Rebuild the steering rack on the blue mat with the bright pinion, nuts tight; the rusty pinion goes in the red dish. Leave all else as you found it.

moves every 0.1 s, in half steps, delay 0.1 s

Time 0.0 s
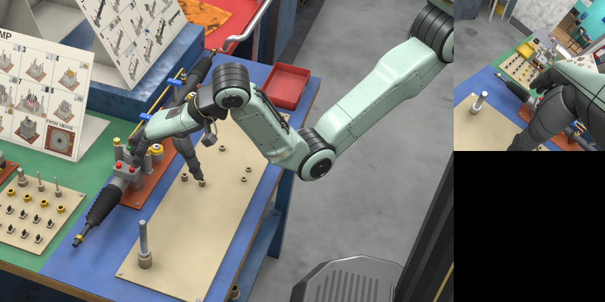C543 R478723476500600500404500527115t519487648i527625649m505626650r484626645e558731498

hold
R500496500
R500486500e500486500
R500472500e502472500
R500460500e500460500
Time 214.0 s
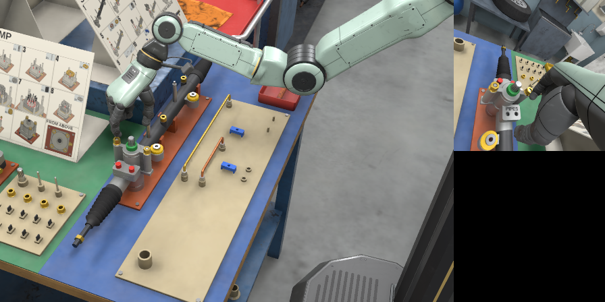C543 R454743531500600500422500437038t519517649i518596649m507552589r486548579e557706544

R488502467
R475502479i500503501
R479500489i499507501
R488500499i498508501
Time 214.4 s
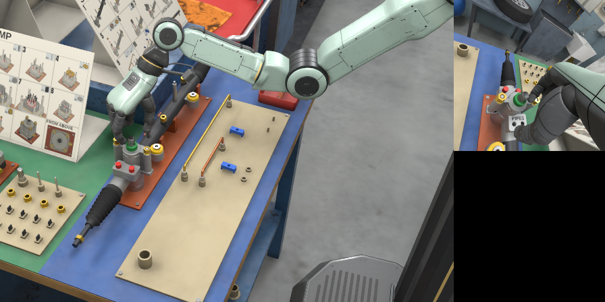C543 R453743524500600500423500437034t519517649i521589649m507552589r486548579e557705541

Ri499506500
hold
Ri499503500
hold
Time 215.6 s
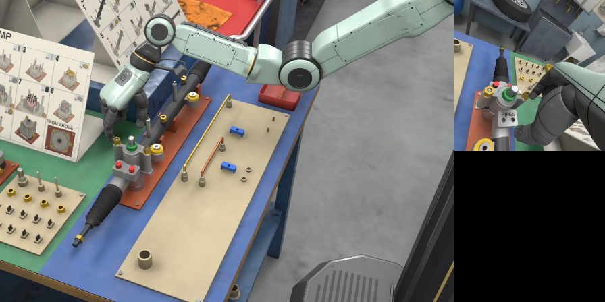C543 R449744530500600500422500437039t519517649i518598650m507552589r486548579e554702544

R529498480i501494499
R514498465i501498500
R492500466i500502500
R477502477
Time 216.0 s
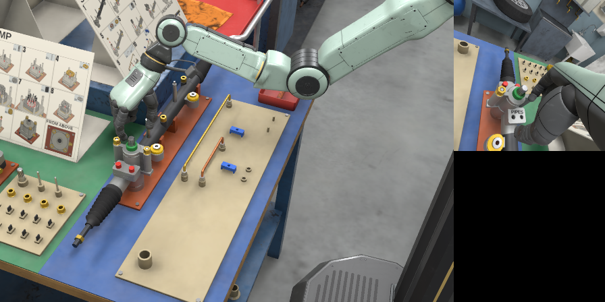C543 R455743527500600500422500437035t519517649i519591649m507552589r486548579e558707542

R472502493i499505501
R474502509i499507501
R477502521i498507501
R481502529i498505500
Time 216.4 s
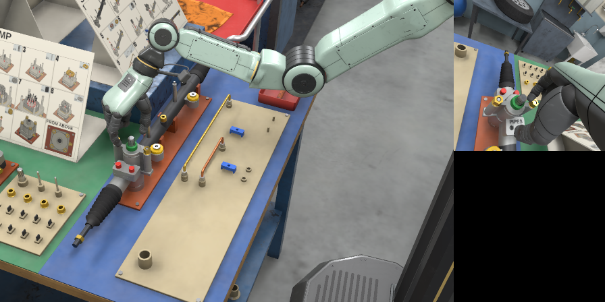C543 R451743524500600500423500436036t519518649i521593650m507552589r486548579e555703541

R496500532
R512500531i499497499
R527500519i500495499
R536498502i500494500
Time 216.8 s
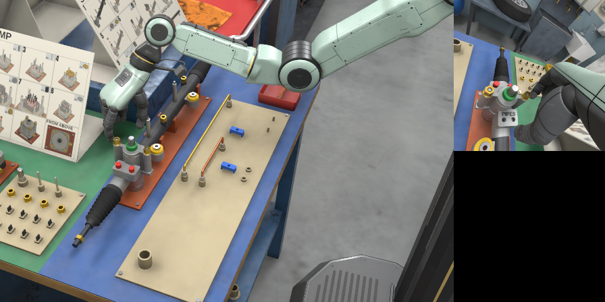C543 R449744530500600500423500437040t519517649i518601650m507552589r486548579e554702544

R529498480i501494500
R514500465
R492500466i501499500
R477502475
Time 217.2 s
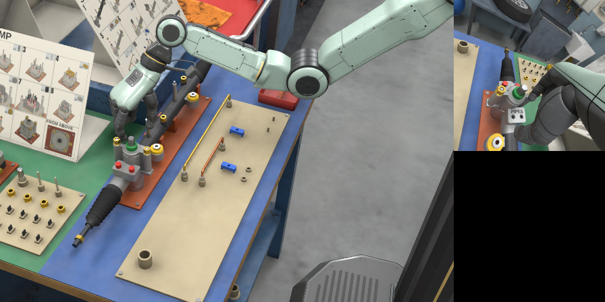C543 R455743528500600500422500437036t519517649i519592650m507552589r486548579e558707542

R471502489i500506501
R472502507i499510501
R477502519i498509501
R481502529i497509500
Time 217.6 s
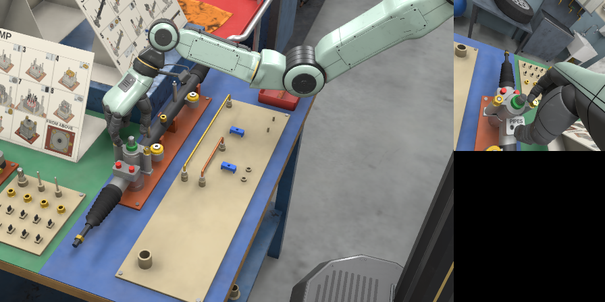C543 R451744524501600500423500436034t519517649i522589650m507552589r486548579e555703541

R494500534i497503500
R508500536i498498500
R525500523i499495500
R536496500i500495500
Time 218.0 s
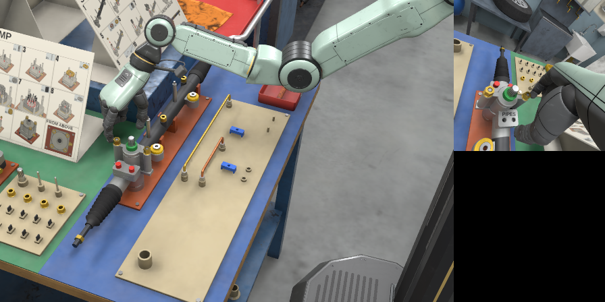C543 R449744530500600500423500437040t519517649i518601650m507552589r486548579e554702544

R529496478i501494499
R512500463
R492502464
R477502477
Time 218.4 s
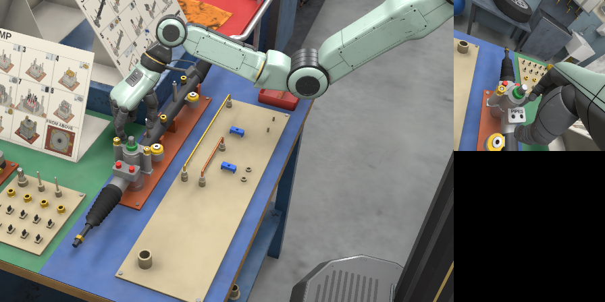C543 R455743528500600500422500437036t519517649i519592649m507552589r486548579e558707542

R472500491i500506501
R472502507i499508501
R475502519i498508501
R481502529i497507501
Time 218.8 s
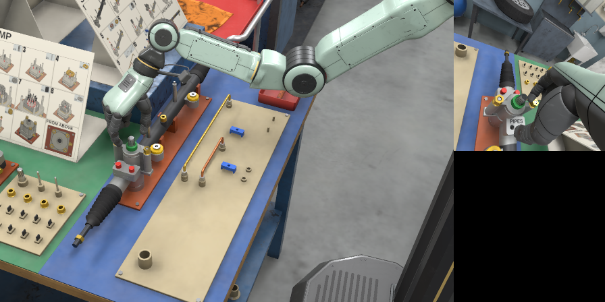C543 R451744524501600500423500436035t519517649i521591650m507552589r486548579e555703541

R494500534
R510500536
R525498521i500495500
R536496500i500495499
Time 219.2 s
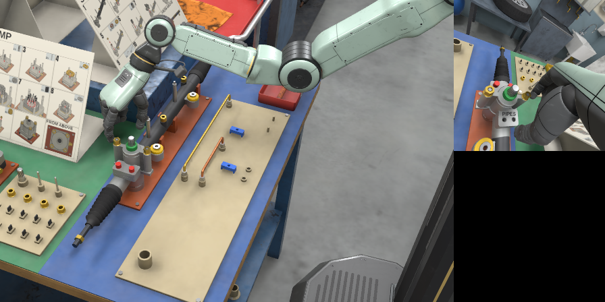C543 R450744530500600500423500437040t519518649i518600650m507552589r486548579e554702544

R529498480i501495499
R514500463
R492500464i501499500
R477502477
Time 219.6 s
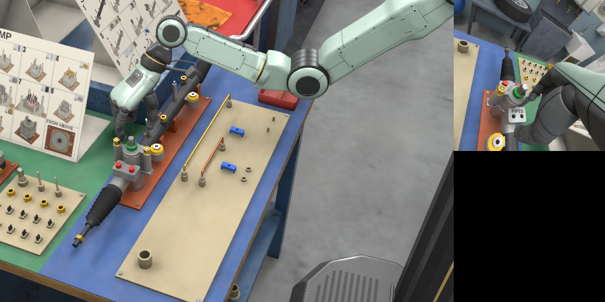C543 R455744528500600500422500437036t519517649i519592649m507552589r486548579e559707542

R470502492i500506501
R470502504i499512502
R473504515i497518502
R475504523i496523502
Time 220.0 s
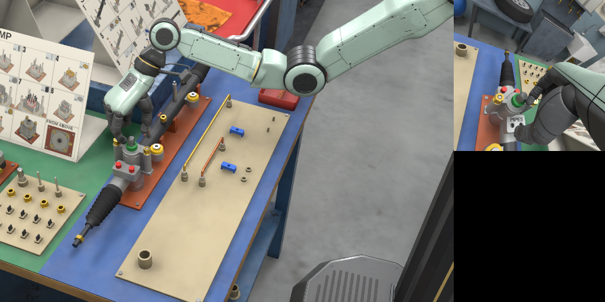C543 R452744525501600500423501436029t519517649i523579648m507552589r486548579e555703541

R482504531i495527502
R488504539i493529501
R498504536i491529500
R507504526i489527498
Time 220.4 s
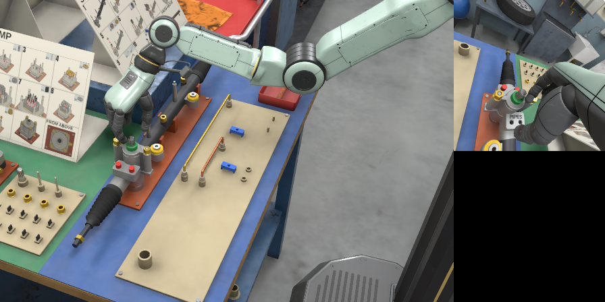C543 R453743527501600499425500434033t519518649i525587650m507552589r486548579e555703543

R504502504i488521497
R495500484i489515497
R481498475i491512498
R467498476i492513498
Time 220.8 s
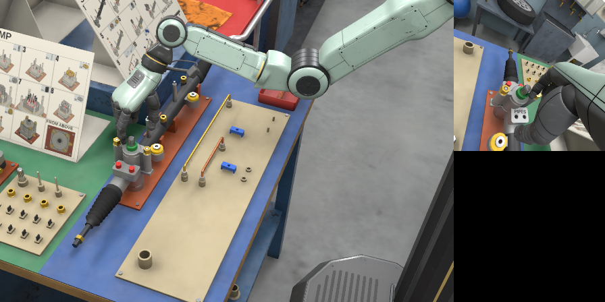C543 R457744528501600500424500435039t519517649i519599650m507552589r486548579e558707543

R467500486i494513498
R482502495i496503499
R496500500i501488501
Ri503485501
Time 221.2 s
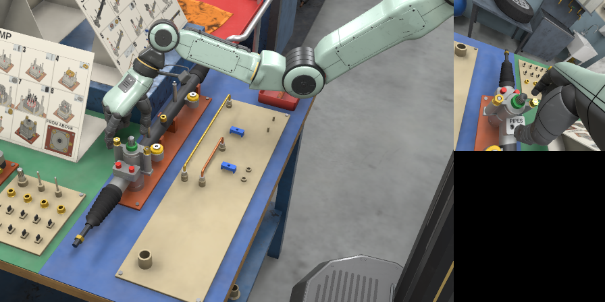C543 R451744524501600500423501436045t519517649i516611649m507552589r486548579e556704541

Ri503487501
R500500502i502493500
Ri501494500
R498504504i500495500
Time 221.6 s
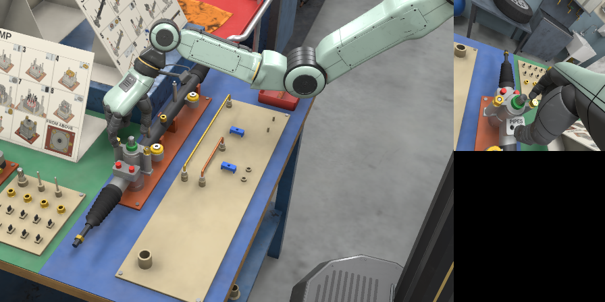C543 R452744524500600500423500437039t519517649i519598650m507552589r486548579e556704541

Ri500495500
Ri500495500
hold
Ri500494500
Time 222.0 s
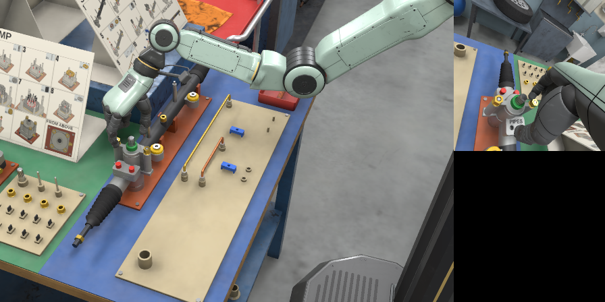C543 R452744524500600500423500437038t519517649i520597650m507552589r486548579e556704541

R498500506
R491502511i500494499
R485502519
R487502525i499494499
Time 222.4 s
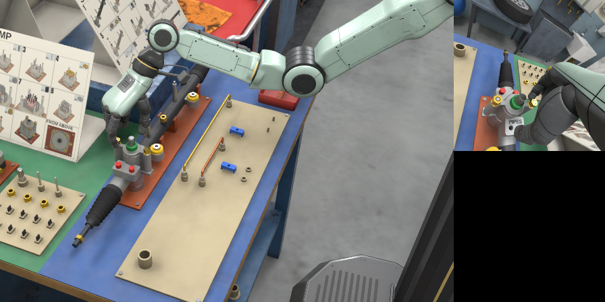C543 R451744524500600500423500436038t519517649i520596650m507552589r486548579e555703541

R492500530
R504500536i498491500
R518500531i500489500
R533500512i501489500
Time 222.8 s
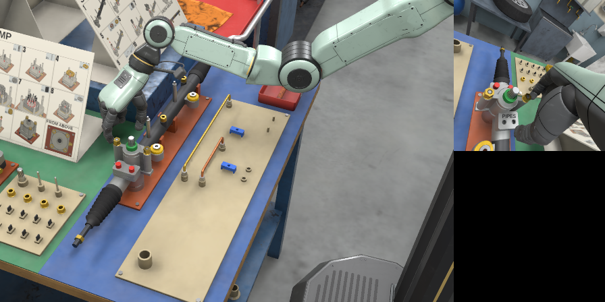C543 R449744529500600500423500437039t519518649i518598650m507552589r486548579e554702543

R536496492
R521498473i500503500
R502500466i500505500
R484500471i500505500
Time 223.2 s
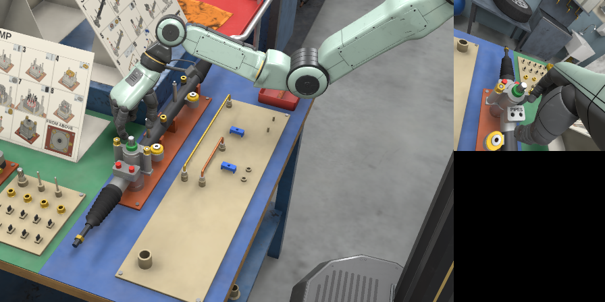C543 R455744529500600500422500437034t519517649i519589650m508552589r486548579e558707543

R473500485i500505500
R472500499i499510501
R470500506i498516502
R468502502i496520502
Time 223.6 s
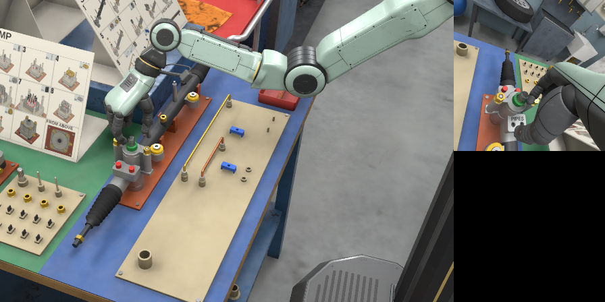C543 R453744525501600500423501436030t519518649i522581648m508552589r486548579e555704541

R466502498i495525502
R470502498i494531502
Ri493537501
Ri492541500
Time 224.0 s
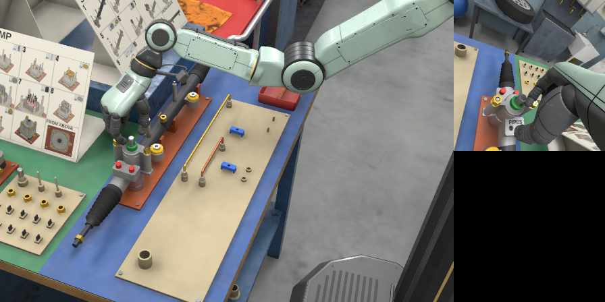C543 R451744524501600500424501435027t519518649i523574648m507552589r486548579e553701541

Ri491545499
R482500509t500505500i491542500
R513494517t500501500i490536496
R549488515t500497500i501492501
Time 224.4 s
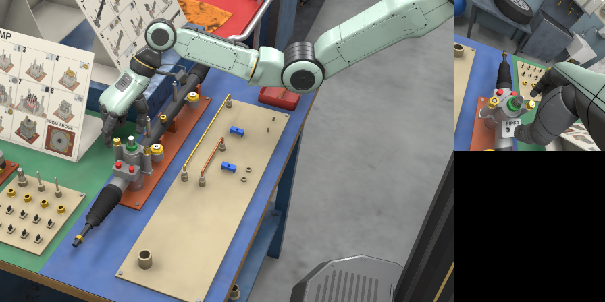C543 R449743524500600500423500436046t519518649i516614648m507552589r486548579e553701541

R545476510i503480502
R516476501i504478502
R482490495t500499500i503488501
R459502490
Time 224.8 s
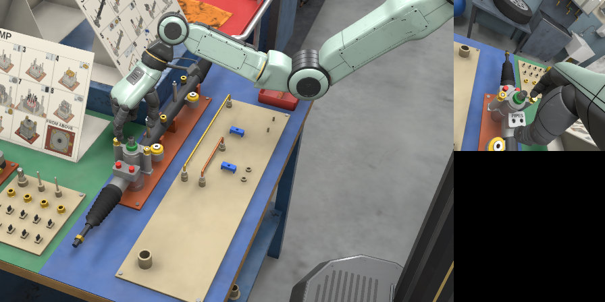C543 R456740526499600500422499437042t519516649i518601650m507552589r486548579e558707542

R457508490
R470510494
R488516497
R500520500
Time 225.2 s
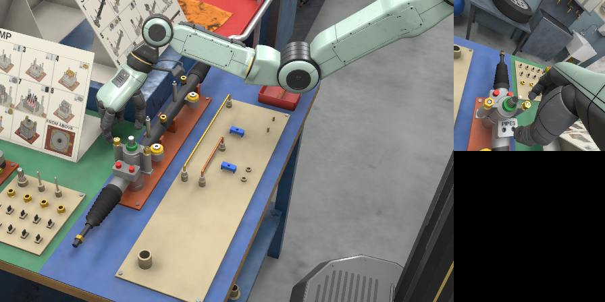C543 R448741525501600500423501437040t519516649i520597650m507552589r486548579e552700541

R500514502
hold
R500502500
hold
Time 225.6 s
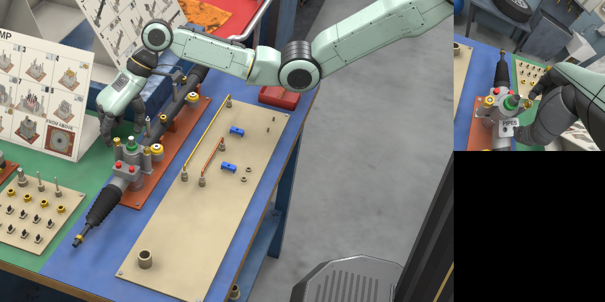C543 R447744525500600500422500437040t519516649i520597650m507552589r486548579e552701541

R500500498500496500500t500501500i500498500
R490500493500482500500t500504500i500494500
R481500487500470500500t500508500i500491500
R479500487500468500500t500510500i500489500
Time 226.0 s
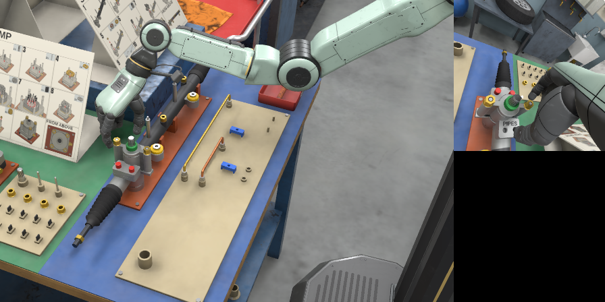C543 R447744524500600500426500432038t519517649i520595650m507552589r486548579e550698541

R485502489500474500500t500511500i500495500
Rt500503500i500495500
R500498498t500503500i500497500
Rt500504499i500493499
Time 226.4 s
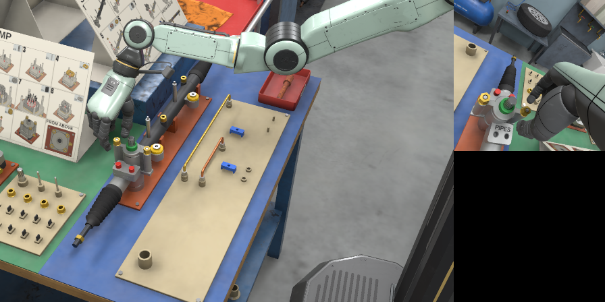C543 R444745522500600500440500420023t519528649i520586650m508552589r486548579e543688542

Rt500500499i500498500
Rt500502500i500497500
Rt500503500i500496500
Rt500503501i500495500
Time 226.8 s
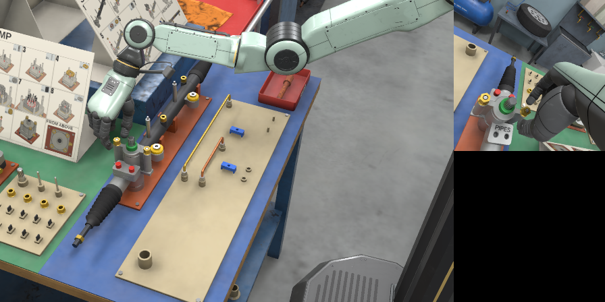C543 R444745522500600500440500420019t519529648i520582650m508552589r486548579e543689542

Rt500504500i500495500
Rt500504500i501495500
Rt500505500i501495500
Rt500504500i501495500
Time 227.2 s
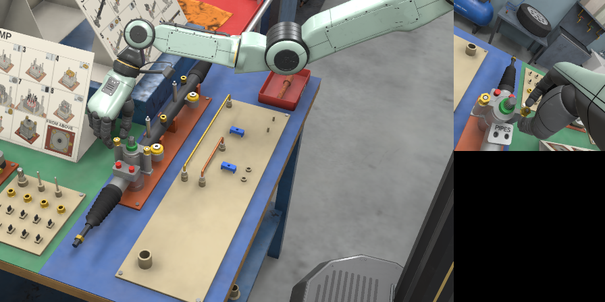C543 R444745522500600500440500420012t520533649i521576650m508552589r486548579e543689542

Rt500504500i500495500
Rt500504500i500495500
Rt500505500i500499500
Rt500505500
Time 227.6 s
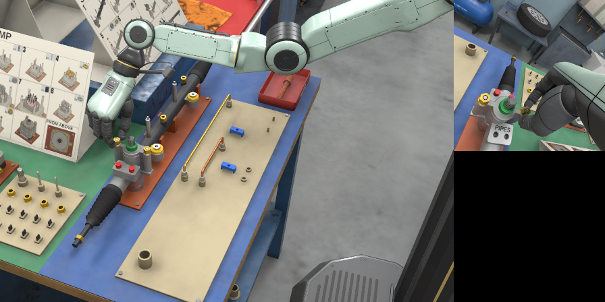C543 R444745521500600500440500420005t520538649i521572651m508552589r486548579e543689542

Rt500503499i501494498
Rt501515495i503481494m500500498r500500498
Rt502526490i505470488m501500496r500500496
Rt503531487i506466484
Rm500500496r500500496
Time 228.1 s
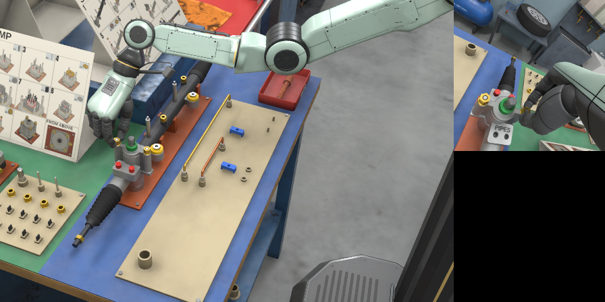C543 R444745521500600500440500420001t520541648i522569650m508552587r486548578e543689542

R502498500500502500500t503531487m500500496r500500497
R502498500500512500500m500500496r500500497
R502498500500524500500m500500496r500501497
R502498500500534500500
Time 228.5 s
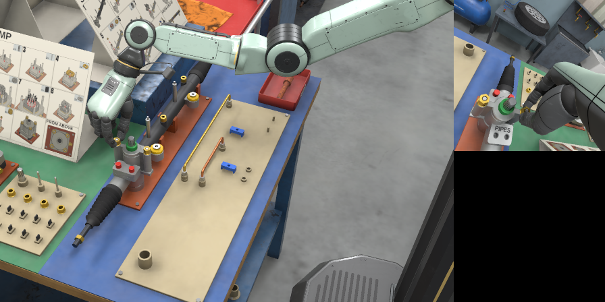C543 R443745521500600500436500423000t520542648i522569650m508553582r486548573e545690542

R500498500500538500500t505531487m500500496r500501497
R500498500500540500500
R500498502500542500500i505468485m500501497r500501497
R500498502500542500500
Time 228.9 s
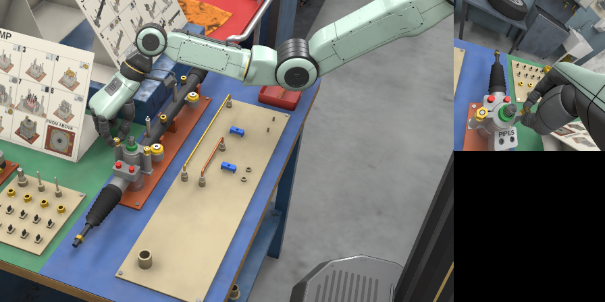C543 R444745521500600500417500444000t516542648i523568650m508553578r486550570e551699539

R500498502502540500500t510531487m500501498r500502498
R500498502502532500500
R500498504500520500500t514531487
R500498504500510500500
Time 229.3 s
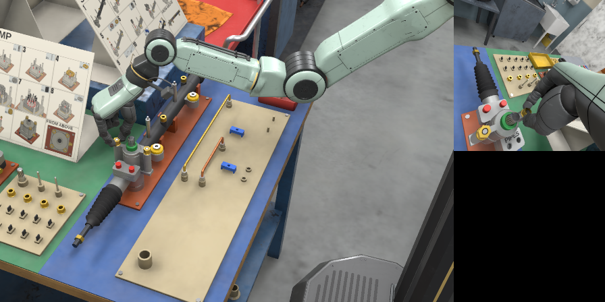C543 R444745521500600499405500469000t512542648i523567650m508554576r486551567e555704535

hold
Rt517531487
hold
Rt512521493i503480492
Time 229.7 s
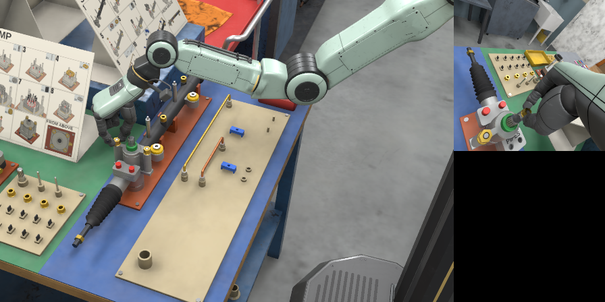C543 R444745521500600499404500474000t512542648i523567650m508554575r486552567e556705535

R500500504t502505499i500495499
Rt499500500i499500500
Rt499499500i499500500
R500502504502500500500i499500499
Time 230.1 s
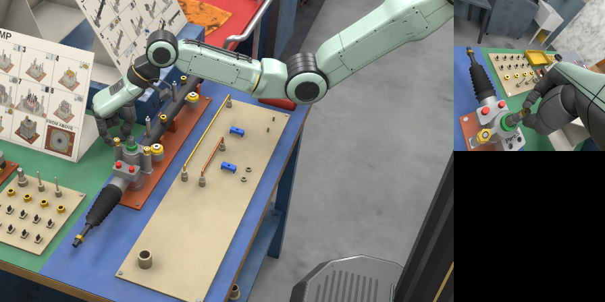C543 R444745521500600499404500474001t513541648i524569651m508554575r486552567e556704535

Rt500499499i499500499
Rt500497499i499503499
Rt503493500i499507499m500499505r500498504
R502496500t505491501i498511499r500499506
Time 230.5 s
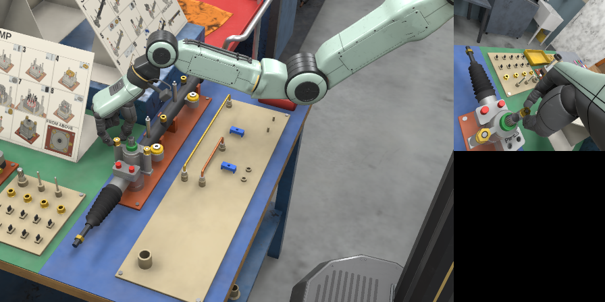C543 R444745522500600500403500474004t512540647i522572650m508554575r486552567e556705535

R502482498t505494501i497509499m500500507r500499508
R500470498t504497501i498504500m500500507r500499507
R500468498m500501505r500499506
R500476500m500501504r500499504
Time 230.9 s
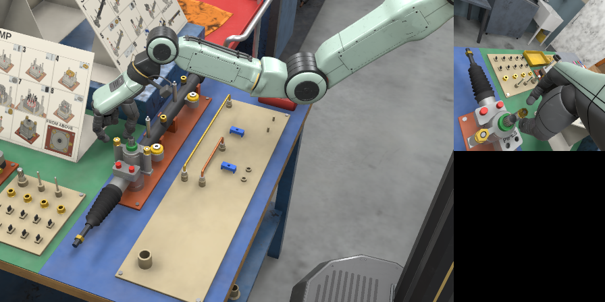C543 R444741522500600500403500474017t518532648i520582649m508553583r486550575e555704535

Rt501500500m500500503r500499502
R500498500m500500502r500499501
Rm500500502
Rm500500502
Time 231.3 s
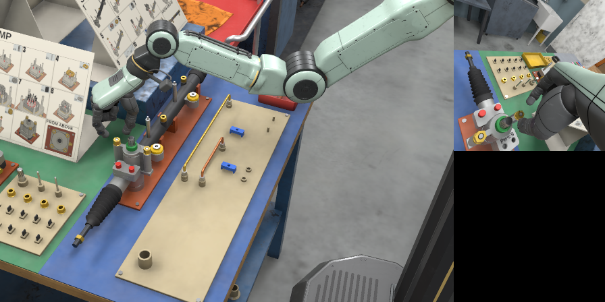C543 R444738522500600500404500474017t519531649i520582650m508553588r487548579e555703535

hold
hold
R500498500
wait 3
Rt500498500i500503501m499499502
Rt500487502i502513503m499502518
Rt500471502i505529502m498522545
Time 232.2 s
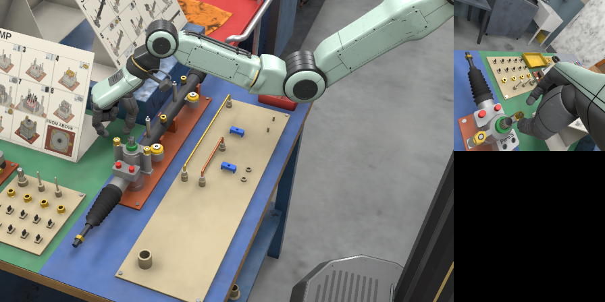C543 R444738521500600500404500474017t519531649i520582650m508553589r487548580e554703535

Rt500463500i509536499m499549555
Rt501468497i507530497m501561540
Ri506516497m502552516
Rm502531503
